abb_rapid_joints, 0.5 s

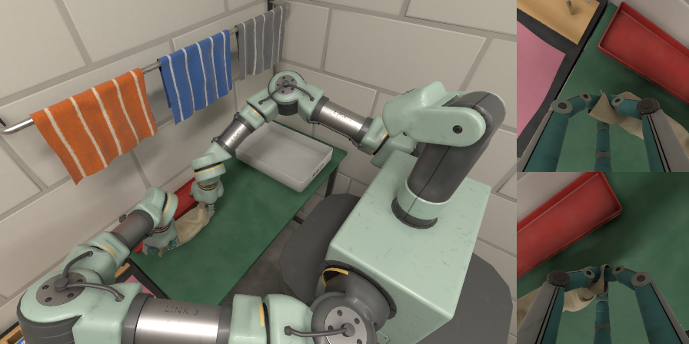R joints 105 -1 -119 87 -114 76 38, 550 39 903, 31 -8 -95, -84 -50 -23, 3, tips 0 -10 143, 6 3 142, -10 5 143. L joints 105 40 -120 108 -126 76 22, 548 232 902, 30 7 -95, 84 -49 23, 5, tips 0 11 144, 8 -5 143, -9 -5 143. Torso joints 348. Base. Camera 49 362 1625, 45 -53 -72, -78 -62 -3
T_ROB_R: MoveAbsJ [104.8,-0.8,-119.5,86.9,-113.6,76.4,37.6], vmax, fine, tool0;
T_ROB_R: g_MoveTo 2.7;
T_ROB_R: Set_thumb [0.0,-10.5,143.2];
T_ROB_R: Set_index [6.1,3.0,142.0];
T_ROB_R: Set_middle [-9.7,4.7,143.4];
T_ROB_L: MoveAbsJ [105.3,40.1,-120.4,108.0,-125.6,75.5,21.7], vmax, fine, tool0;
T_ROB_L: g_MoveTo 5.2;
T_ROB_L: Set_thumb [0.0,11.4,143.5];
T_ROB_L: Set_index [8.4,-4.7,142.5];
T_ROB_L: Set_middle [-9.5,-5.0,142.6];
Set_torso [347.6];
Set_base [0.0,0.0,0.0];

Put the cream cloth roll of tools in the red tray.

T_ROB_R: MoveAbsJ [104.5,-0.8,-121.1,84.3,-118.1,74.0,39.1], vmax, fine, tool0;
T_ROB_R: g_MoveTo 25.5;
T_ROB_R: Set_thumb [0.0,13.4,126.6];
T_ROB_R: Set_index [-20.9,-11.8,117.1];
T_ROB_R: Set_middle [20.8,-12.5,116.2];
T_ROB_L: MoveAbsJ [103.6,38.1,-119.5,104.2,-130.3,73.2,24.0], vmax, fine, tool0;
T_ROB_L: g_MoveTo 23.4;
T_ROB_L: Set_thumb [0.0,-12.4,127.9];
T_ROB_L: Set_index [-20.7,11.7,116.9];
T_ROB_L: Set_middle [19.7,11.8,117.4];
